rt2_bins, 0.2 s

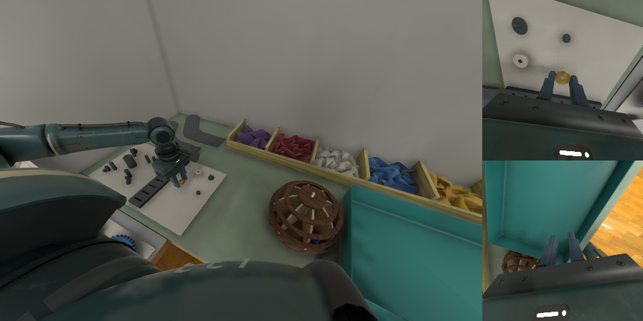R 349 -343 1032, 1 0 -100, -81 -59 -1, 21. L 346 397 877, 0 0 -100, -100 1 0, 28. Base. Head 26 43. Camera 104 36 1325, 66 32 -68, 44 -90 0

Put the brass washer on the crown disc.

0 128 128 128 128 128 128 205 134 94 141 128 128 128 202 128 128 128 128 128
